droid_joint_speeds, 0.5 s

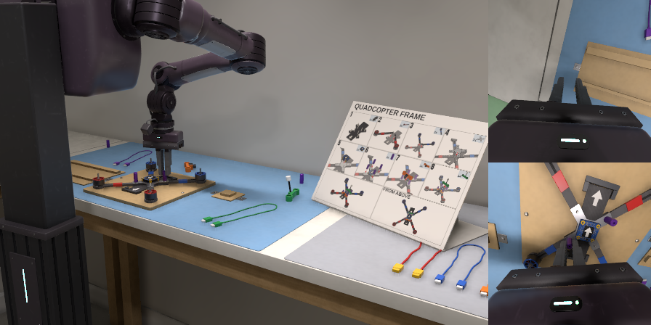R joints 70 17 -102 100 -75 -22 162, 350 -13 52, 0 0 -100, -18 98 0, 10. L joints 95 105 -120 127 -57 -35 -77, 336 456 132, 29 25 -92, 4 -97 -25, 22. Torso joints 870. Base. Camera -895 -925 494, 86 44 -26, 46 -89 -1

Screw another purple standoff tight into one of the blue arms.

[0.00, -0.02, 0.00, -0.01, -0.01, 0.00, 0.03, 0.77, 0.00, 0.00, 0.00, -0.01, 0.00, 0.00, 0.00, 0.80, -0.001, 0.000, 0.000, 0.000]
